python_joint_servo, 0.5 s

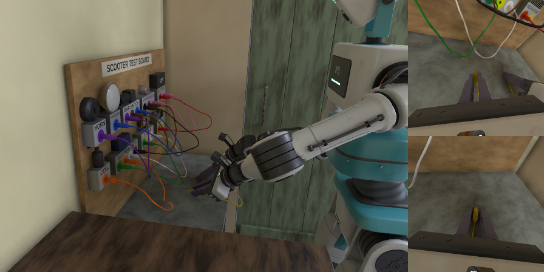R joints 6 6 -23 96 -24 -63 46, 555 -200 757, 70 -21 -68, -28 -96 0, 25. L joints 67 22 -113 94 -2 -43 129, 544 -24 789, 68 -43 -59, -15 -88 46, 12. Torso joints 391. Base. Camera 372 908 1320, 15 -93 -33, -98 -17 3
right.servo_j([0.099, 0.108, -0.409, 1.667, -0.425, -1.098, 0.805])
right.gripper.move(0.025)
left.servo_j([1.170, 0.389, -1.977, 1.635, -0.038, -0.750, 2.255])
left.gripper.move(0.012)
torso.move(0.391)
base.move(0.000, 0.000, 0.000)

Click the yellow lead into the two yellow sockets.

right.servo_j([0.104, 0.105, -0.410, 1.664, -0.420, -1.107, 0.801])
right.gripper.move(0.000)
left.gripper.move(0.000)
